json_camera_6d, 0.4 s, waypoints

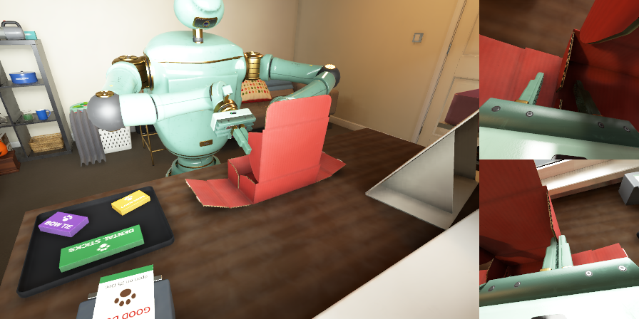R 24 -29 631, 44 76 -48, -87 22 -45, 2. L 202 32 791, 30 95 -12, -87 22 -45, 55. Base. Camera 404, 0 -89 -45
{"right": {"position": [0.024, -0.029, 0.631], "rotation": [0.230, -0.617, -0.752, -0.868, 0.220, -0.446], "gripper": 0.002}, "left": {"position": [0.202, 0.032, 0.791], "rotation": [0.396, -0.237, -0.887, -0.867, 0.223, -0.446], "gripper": 0.055}, "base": [0.000, 0.000, 0.000]}

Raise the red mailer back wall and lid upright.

{"right": {"position": [0.026, -0.025, 0.634], "rotation": [0.251, -0.597, -0.762, -0.863, 0.219, -0.455], "gripper": 0.000}, "left": {"position": [0.202, 0.037, 0.793], "rotation": [0.392, -0.248, -0.886, -0.867, 0.224, -0.446], "gripper": 0.019}, "base": [0.000, 0.000, 0.000]}
